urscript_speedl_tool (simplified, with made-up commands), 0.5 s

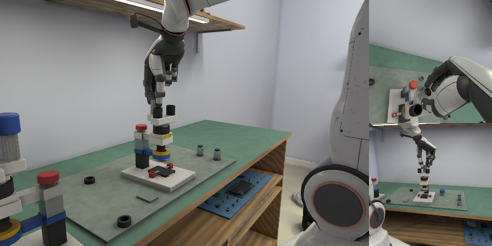R -86 95 802, -2 100 2, -37 -2 93, 30, tips 21 41 177, 34 93 178, 9 92 178, -14 57 91, -31 57 82. Base. Camera 359, 0 21 98, 100 -1 0

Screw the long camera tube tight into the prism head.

speedl(in_tool([0.000, 0.003, -0.002, 0.01, 0.00, -1.04]), a=5)
rq_move(199)
set_thumb([0.000, 0.000, 0.000])
set_index([0.000, 0.000, 0.000])
set_middle([0.000, 0.000, 0.000])
set_ring([-0.001, 0.000, 0.003])
set_little([-0.001, -0.002, 0.003])
set_base([0.000, 0.000, 0.000])
